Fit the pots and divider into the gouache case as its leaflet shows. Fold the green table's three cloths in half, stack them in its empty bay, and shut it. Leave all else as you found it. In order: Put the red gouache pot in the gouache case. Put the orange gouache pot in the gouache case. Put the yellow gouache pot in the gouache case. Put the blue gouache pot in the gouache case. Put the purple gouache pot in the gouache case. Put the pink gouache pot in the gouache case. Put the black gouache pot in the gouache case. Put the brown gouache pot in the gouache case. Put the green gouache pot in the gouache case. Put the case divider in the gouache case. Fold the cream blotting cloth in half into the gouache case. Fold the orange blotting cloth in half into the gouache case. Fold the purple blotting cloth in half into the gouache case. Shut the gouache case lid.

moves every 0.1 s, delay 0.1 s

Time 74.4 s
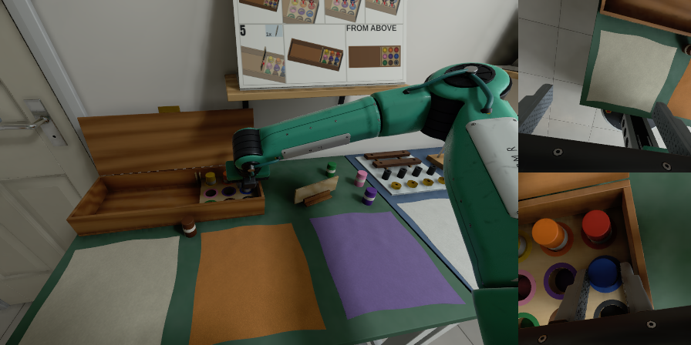C536 R491602375492586550599500516034e583525336 L394527313500600500598500522110e369488225 E488536

R528469483
R538477486500500500511
R545486490
R548493494
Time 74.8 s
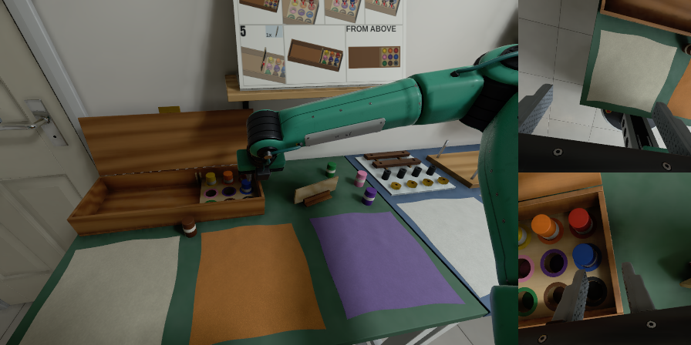C536 R499591369492586550599500516038e595519330 L394527314500600500598500522110e369488226 E488536

R549498497e545507478
R549500498e544509476
R548499497e543512475
R549499497e542516473
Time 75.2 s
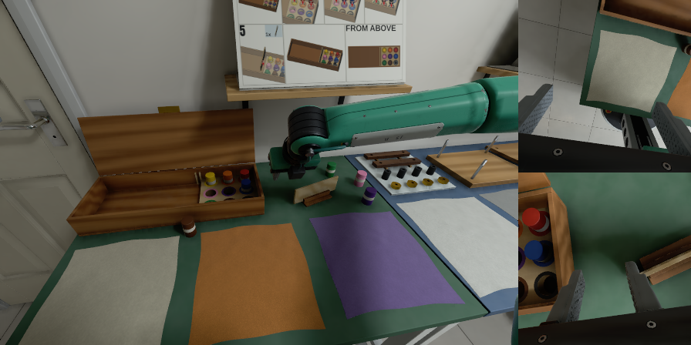C536 R521588367492586550599500516045e614521320 L394527314500600500598500522110e369488226 E488536

R549500497e541518471
R549500497e539520469
R548499497e536522468
R548500497e534523466
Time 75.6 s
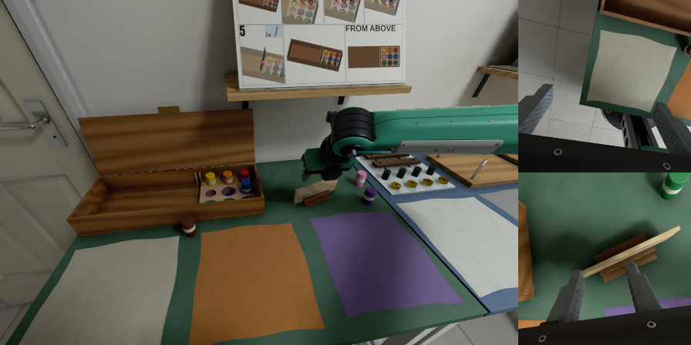C536 R538589366492586550599500516045e632529307 L394527314500600500598500522110e369488226 E488536

R548500497
R548500498
R548501497
R548504497
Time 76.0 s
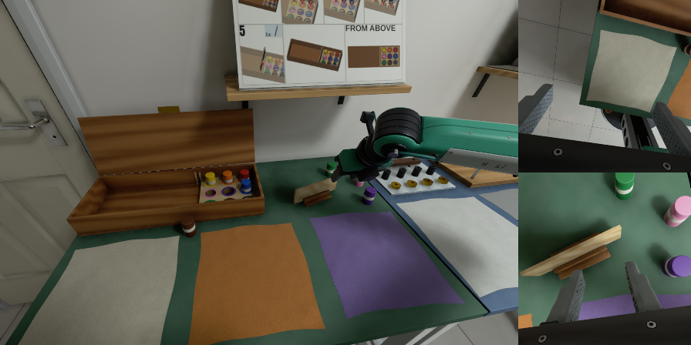C536 R561589365491586550599500516045e646540292 L394527314500600500598500522110e369488226 E488536

R546511497
R542518498
R531527504
R519533510
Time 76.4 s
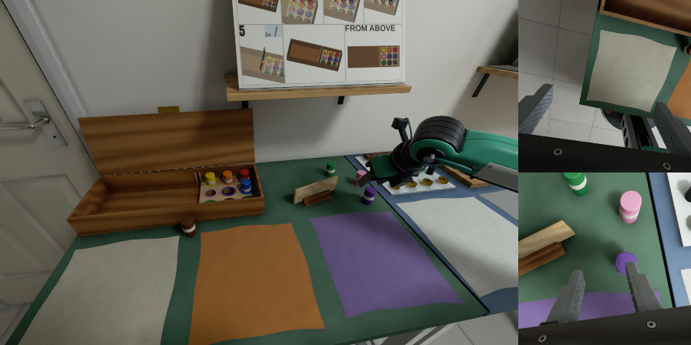C536 R580593365491586550599501516045e655554277 L393527314500600500598500522110e369488226 E488536

R508531513
R501523511
R499511506
hold
